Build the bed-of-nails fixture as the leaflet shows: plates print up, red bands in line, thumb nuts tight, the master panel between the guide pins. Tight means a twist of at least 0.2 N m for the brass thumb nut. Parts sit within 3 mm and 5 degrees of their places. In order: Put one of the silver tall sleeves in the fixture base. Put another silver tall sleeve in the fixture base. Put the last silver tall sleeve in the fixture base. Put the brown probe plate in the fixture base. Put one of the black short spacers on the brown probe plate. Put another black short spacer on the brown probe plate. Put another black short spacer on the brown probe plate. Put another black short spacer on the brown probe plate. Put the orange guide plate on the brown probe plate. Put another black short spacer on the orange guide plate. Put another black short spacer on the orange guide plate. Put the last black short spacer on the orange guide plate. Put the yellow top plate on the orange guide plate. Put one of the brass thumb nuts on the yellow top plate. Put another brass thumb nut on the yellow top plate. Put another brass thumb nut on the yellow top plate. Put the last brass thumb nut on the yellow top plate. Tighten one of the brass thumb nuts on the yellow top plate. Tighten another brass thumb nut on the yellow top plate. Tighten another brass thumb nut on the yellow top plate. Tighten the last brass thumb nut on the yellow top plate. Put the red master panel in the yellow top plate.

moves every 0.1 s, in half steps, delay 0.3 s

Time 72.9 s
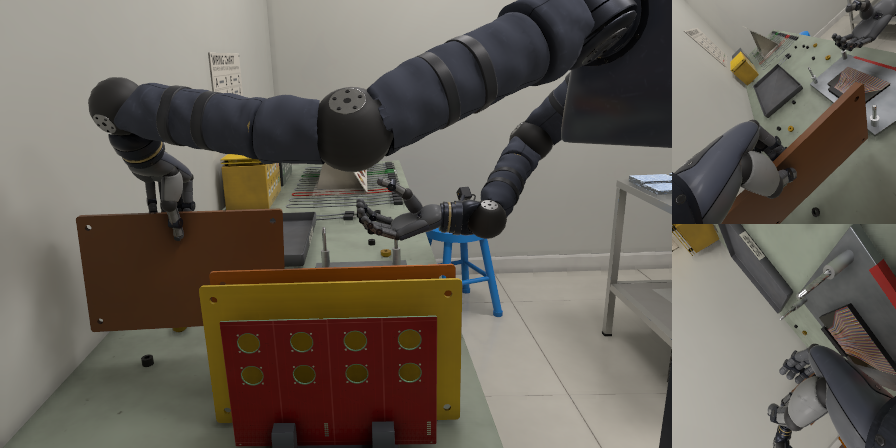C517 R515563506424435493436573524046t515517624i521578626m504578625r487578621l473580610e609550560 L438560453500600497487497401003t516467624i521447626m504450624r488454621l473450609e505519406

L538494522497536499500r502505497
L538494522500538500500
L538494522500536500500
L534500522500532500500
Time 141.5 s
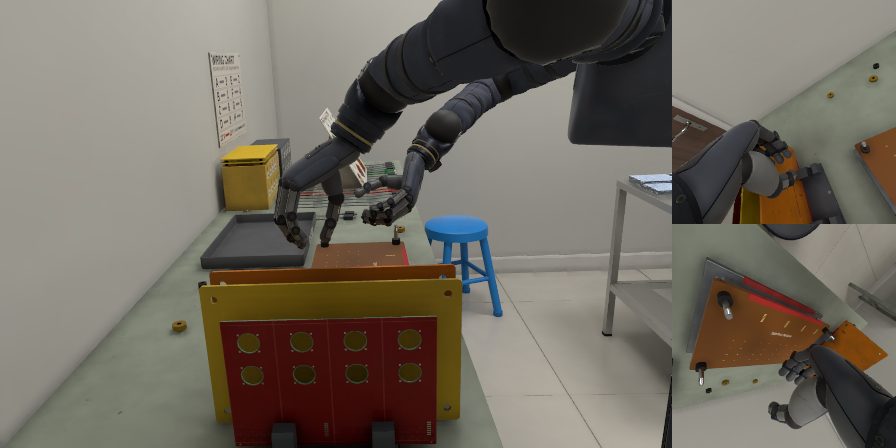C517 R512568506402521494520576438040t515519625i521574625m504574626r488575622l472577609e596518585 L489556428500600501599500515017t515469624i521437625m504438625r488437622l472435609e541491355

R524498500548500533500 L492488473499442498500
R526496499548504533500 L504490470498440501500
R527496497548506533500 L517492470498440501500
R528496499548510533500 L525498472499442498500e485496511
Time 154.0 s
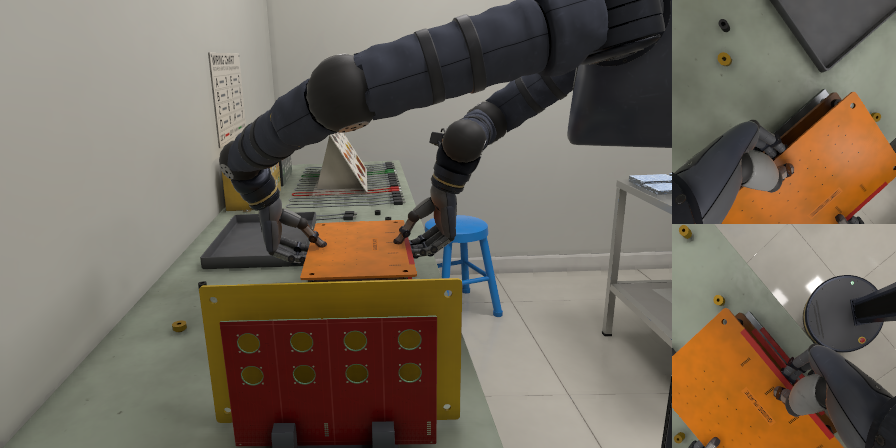C517 R528584493418557499555579525000t517541623i521557625m507553626r487551621l473551609e582538555 L487585494587549506549415479000t516460623i522444625m504449625r488451622l473448610e503511426

hold
Lt499463479l504505497
R502498499 L500500500
Rm498484490r502492496l502499500
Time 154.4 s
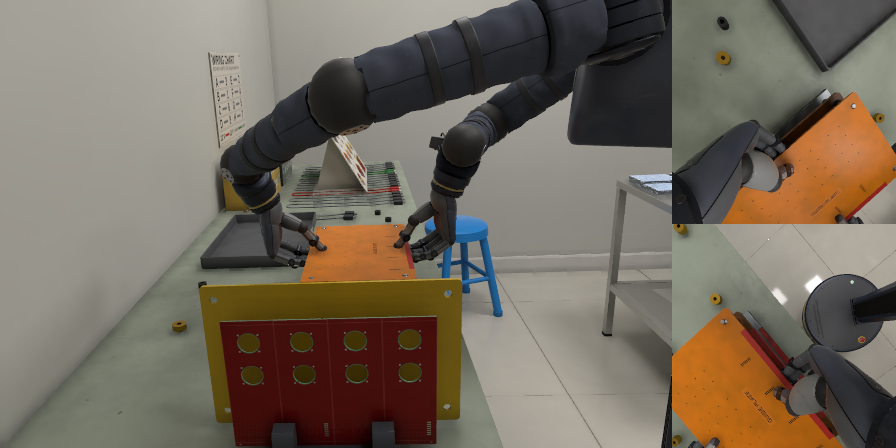C517 R528586493418557499555579525000t517541623i521557625m507553626r487551621l473551609e583539555 L487586494587549506549415479000t516460623i522444625m504449625r488451622l473448610e503511427

R503500501 L500502500i497527486l503504498
L500504500
R503502501501498497500 L498506501
R500504500t496534480r501493496 L498506501
R500506500 L498508501i498528485l503503498
R502508499 L500508500
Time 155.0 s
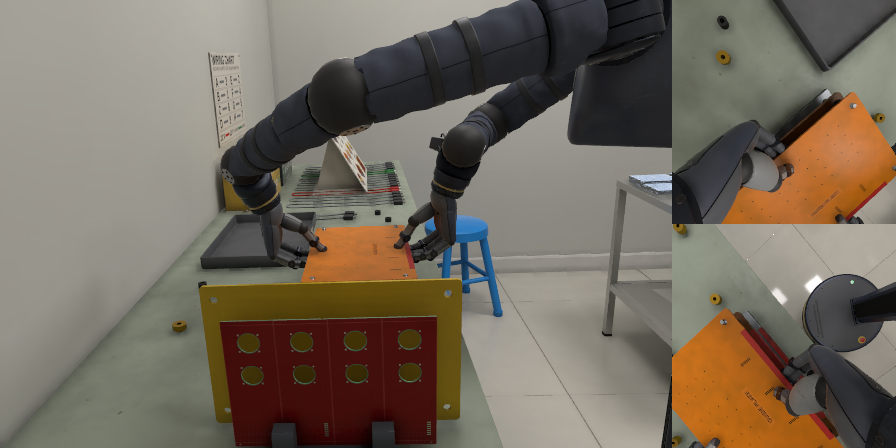C517 R528586493418557499555579525000t517541623i521557625m506552625r488551621l474551609e583539555 L488587494587549506549415479000t516460623i521444625m504449625r488451622l473448609e503512426

R503508501 L500510500
R503506501 L500508500
Ll502502499
hold
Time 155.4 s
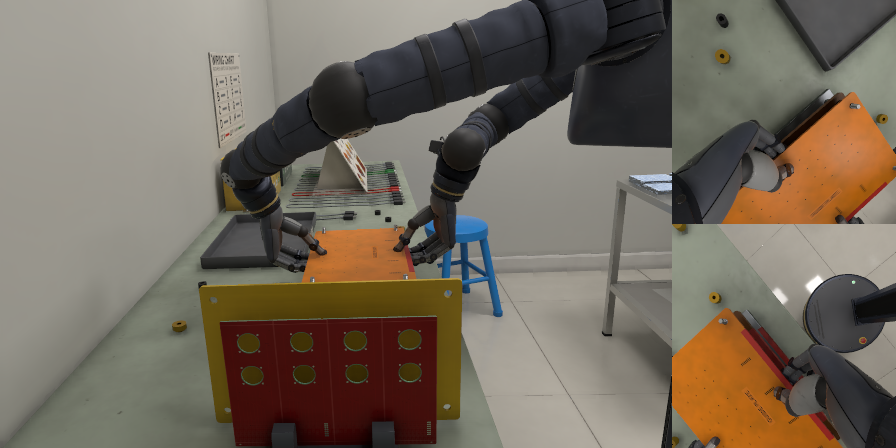C517 R527588493418557498555579525000t517541623i521557625m506552625r489551621l474551609e583539555 L487588494587549506549415479000t515460623i521444625m504449625r488451622l473448609e504513427

hold
hold
hold
R504496498
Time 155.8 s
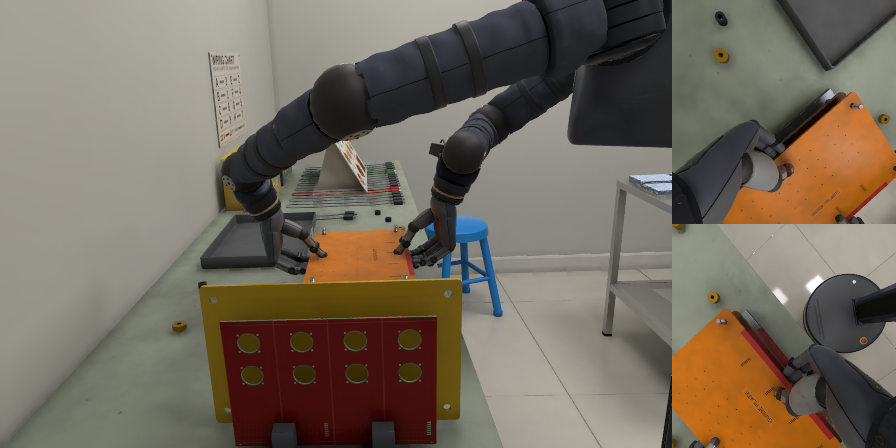C517 R528589493418557498555579525000t517541623i521557625m506552625r489551621l474551609e583540555 L488589494587549506549415479000t516460623i521444625m504449625r488451622l473447609e504513427

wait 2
R503500501 L498504501
R503504501t498526487i499482492m499487492r500495498l500499499 L498508501501498506500t499472486i498521490m500507496r501506497l501502499
R502502499t498509497i500493498m499496498r500498499l500499500 L501506502t499490497i499508498m500503499r500502499l500501500
Rt500499500i500501500m500501500r500501500l500501500 L500500500t500501500i500499500m500499500r500499500l500499500
R501494497t500498500i501502500m500502500r500502500l500502500 L502500499t500502500i499498500m500497500r500498500l500498500
Rt499497500i500502500m501503500r500503500l501503500 L502498499t500502499i500498499m500496499r500497500l500497500
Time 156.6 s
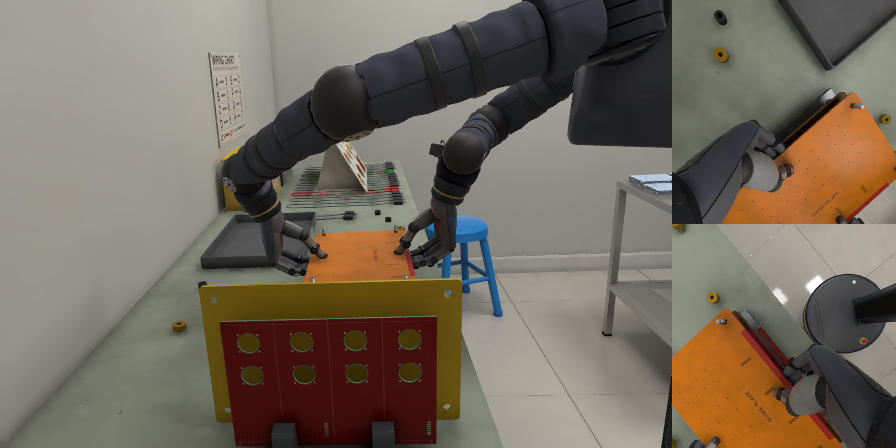C517 R528590493418557499555579526000t517541623i520557625m506552625r488551621l473550609e583540555 L488590494587549507549415479000t516460623i522444625m504449625r488451622l473447609e504514427

R502498499t499497499i500502499m501503499r500503500l501503500 L499498498t499503500i500498500m500495500r500495500l501497500
R506500499r501503499l500504500 L493500499t499505500i500497499m500491500r501492499l499493500
R511502500t500498500m500501499l500503500 L483504501m500490501r500492500l500493500
R515504500 L477506502t500502500m500489501r500494500
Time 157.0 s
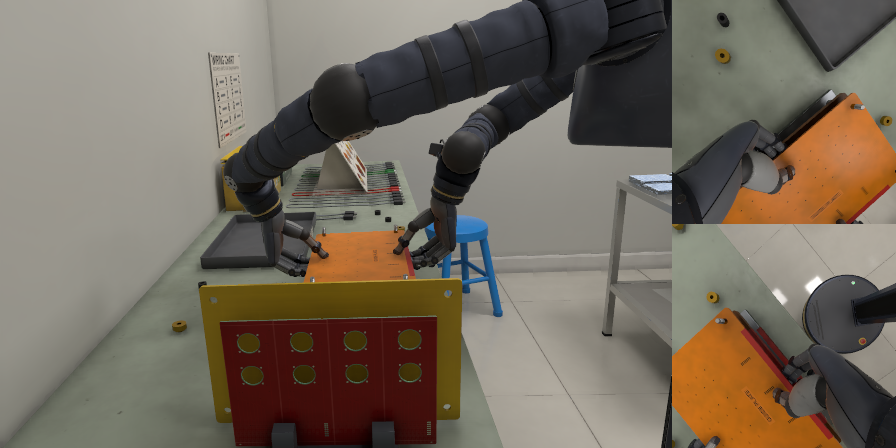C517 R528589493419558498556579526005t517538623i521561625m506556626r488554622l473552609e583540555 L488590494586551507551416480004t516463624i521441626m504447625r487449622l473445609e504513426

R522502501i500499500 L474506501t500500501i500501501m500490502r500496500
R529492500 L470496502i500503500r500497500
R524456500i500498500m500498499 L477458502
R515428500t499499500i500498500m499502500r499503501l500506500 L487426501m500503500e488456488
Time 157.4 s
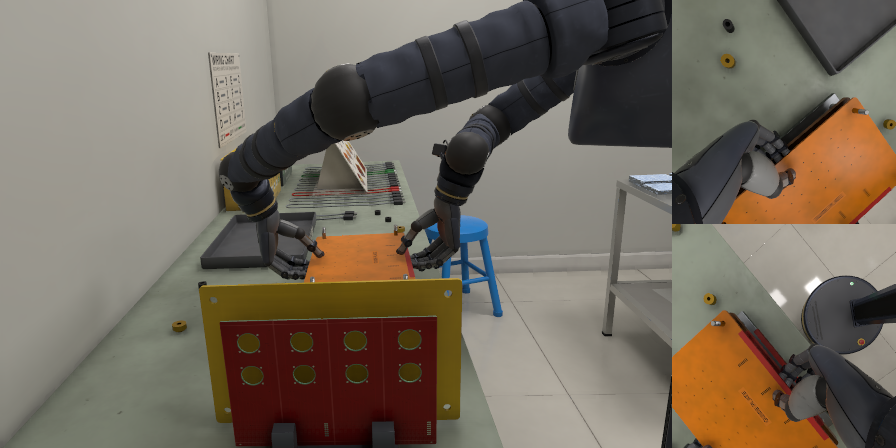C517 R530590492419558499556579526011t517536623i521563625m507559626r489557621l474556609e584540555 L484590494585551507552417480014t515467624i521437625m504441624r488441621l472438609e504514429

R508446499t499498501i500497500l499506500 L493444499m500505500r500501500
Ri500498500m498502500r499503501l499505500
R498498501t499499501
Rl500501500 L501500502
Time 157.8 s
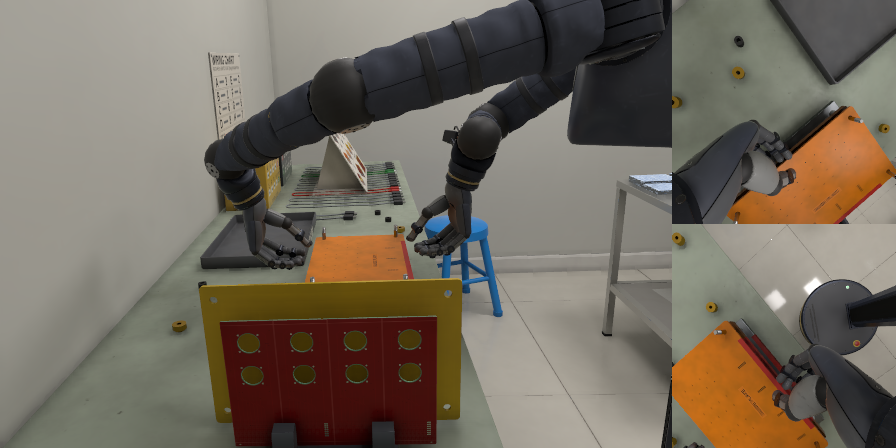C517 R535581492419558498556579525010t516535623i521562625m506558625r489558621l474557609e583538557 L479582494586551507552417480015t515467625i521440625m504435626r488438621l473437609e503510431

R500500500i500501500
hold
hold
hold
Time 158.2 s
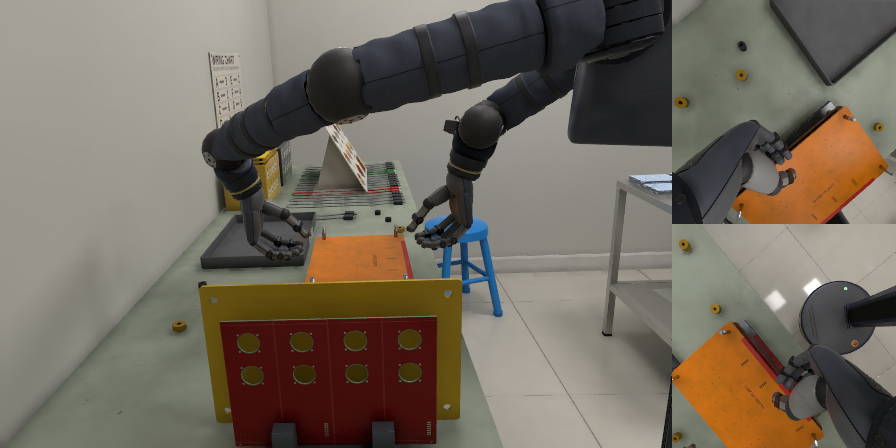C517 R535579492419558498556579526012t515533624i521560625m504560625r488561622l473562609e583537557 L479580494586551507551417480013t515467625i521440625m504439626r488439621l473437609e503508430

R498502501
hold
hold
hold
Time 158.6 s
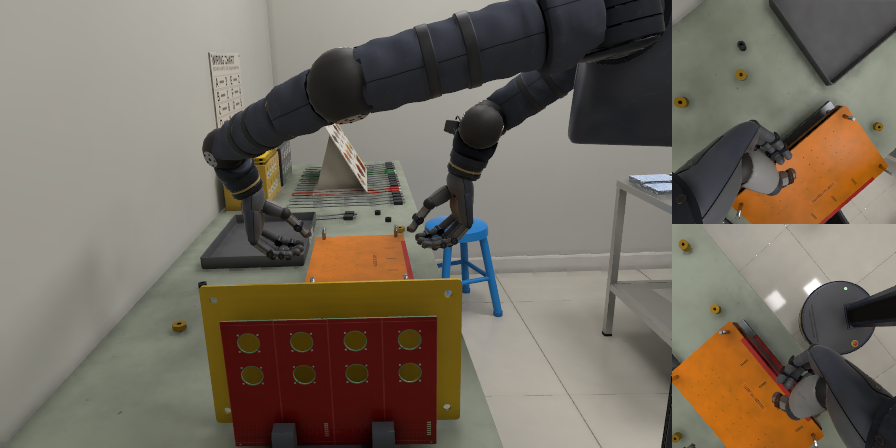C517 R535579492419558499556579526012t515533624i521561625m504560625r488561622l473563609e583537557 L479580494586551507551417480013t515467625i521440625m504439626r488439621l473437609e503508430

Lt500501500i500497501m500501499
Lt499511502i499486503m500507494r500504498l500501500
Lt499526502i497471502m501518476r501517484l504511494
Lt500538499i496463498m501517460r502521465l507522478
Lt501534496i495469495m502508460r502515454l506523461
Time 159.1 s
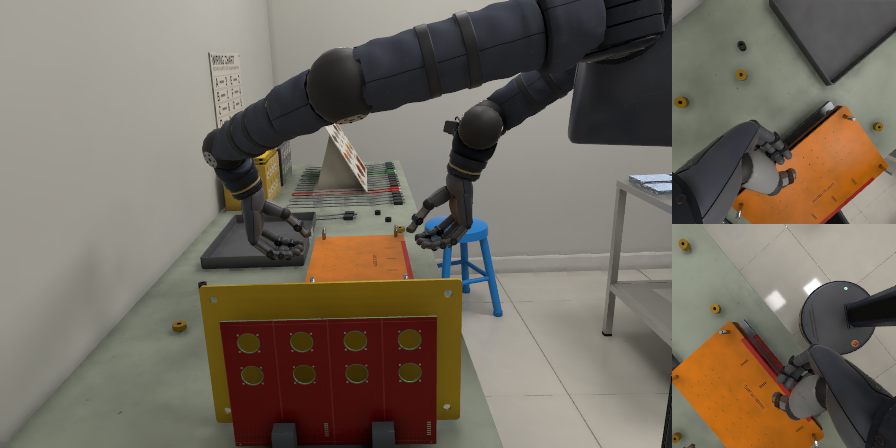C517 R535579492419558498556579526012t515533624i521561625m504560625r488561622l473563609e583537557 L479580494586551507551417480014t515468625i521438626m504440625r488439621l473437609e503508430

Li497483496m501500477r501504467l502511462
Lm500500492l500501477
Lm500499496r500500495l499497491
Lr500499495l500500495
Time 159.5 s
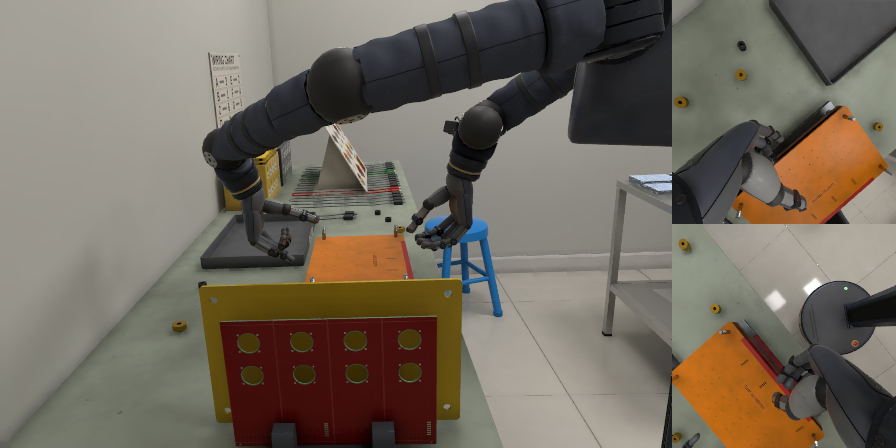C517 R535579492419558498556579526012t515533624i521561625m504560625r488561622l473563609e583537557 L479580494586551507551417480064t515507624i516398625m506458581r490462578l480462578e503508430

Rt500499500i500500501 Ll500500496
Rt500494501i500508502m500497497r500499499
Rt499480503i498523503m501486484r501488491l502495498
Rt500465501i496536500m501481465r502480472l506480485
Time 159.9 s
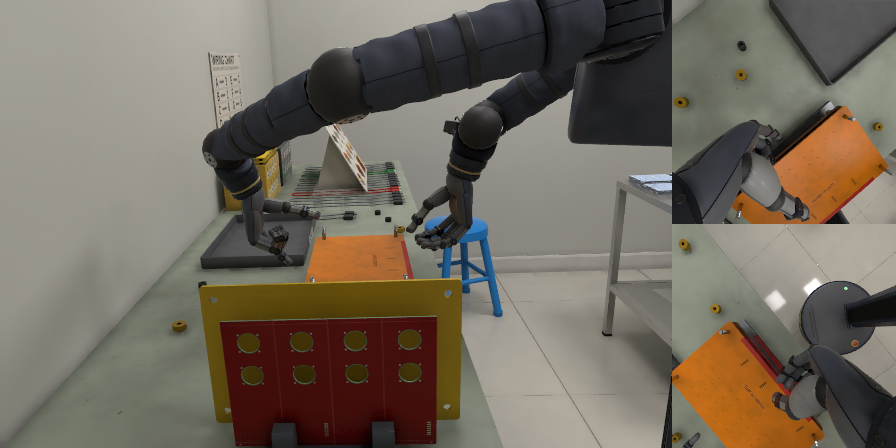C517 R535579492419558499556579526012t515533624i521561625m504560625r488561622l473563609e583537557 L479580494586551507551417480071t515512623i516395624m506456575r490460567l478461561e503508430

Rt500463497i495535496m501488462r502482457l507475467
Rt501473496i498522496m500499471r501494459l505483459
Ri498510497m501502484r500499477l501496470
Rr500501489
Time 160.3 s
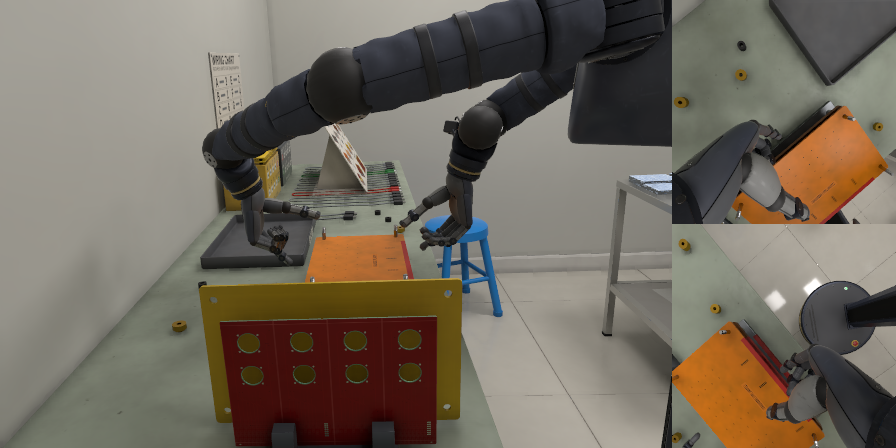C517 R535579492419558498556579526044t515507627i518590628m505542598r489543602l477548600e583537557 L479580494586551507551417480071t515512623i516395624m506456575r490460566l478461559e503508430

Rm501500496r500500495
Rl500500498
Rl500500498
hold
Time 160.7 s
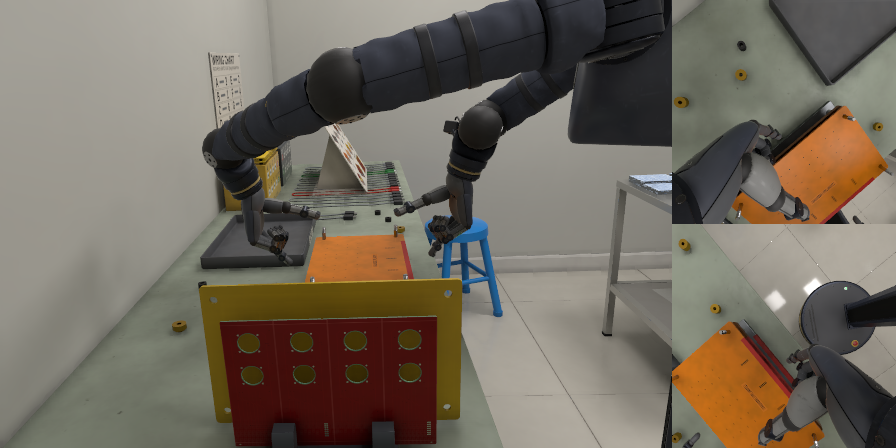C517 R535579492419558498556579526072t516488623i515606624m506543576r490540568l479538563e583537557 L479580494586551507551417480071t515512623i516395624m506456575r490460566l478461559e503508430

hold
Rl500501499
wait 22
R496490511497504499500t500505501i500495501 L491490495499500503500t500496501i500504501
R489482525492508497500t500515502i500485502 L479482487500500504500t499484502i499516502
R480484544476518491500t500516501i500483501 L455482472498500514500t500482502i500518502
R472490561461528487500t500513500i500486500 L434486459494500527500t500486501i500514501
